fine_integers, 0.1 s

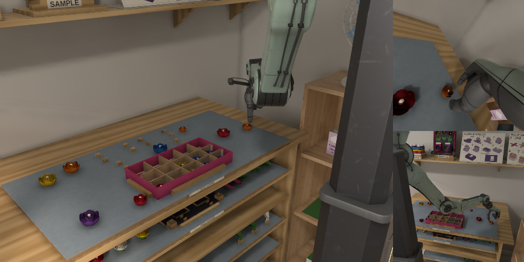R 497 -548 933, 0 1 -100, 48 -88 -1, 32, tips 19 21 149, 19 91 150, 8 53 90, -13 48 80. Base. Camera -256 697 1506, 59 -70 -41, -77 -64 0
49701,-54811,93284,-30370,-7828,-3,3172,1922,2111,14875,1941,9122,15011,794,5263,9022,-1350,4849,8024,0,0,0

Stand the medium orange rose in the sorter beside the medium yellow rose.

49943,-55613,92765,-30448,-7831,-8,3187,1932,2085,14876,1930,9125,15007,789,5261,9013,-1327,4851,8062,16,0,2
